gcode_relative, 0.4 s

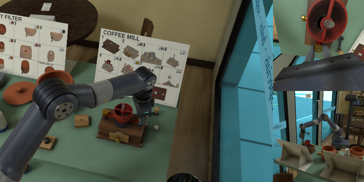R 396 -499 112, 0 1 -100, 98 18 0, 26. Base. Camera -310 -381 995, 70 -9 -71, -9 -100 4

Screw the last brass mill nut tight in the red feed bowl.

G91 G1 X0.4 Y0.0 Z-0.1 A0.1 B0.7 C-44.4 S15.0
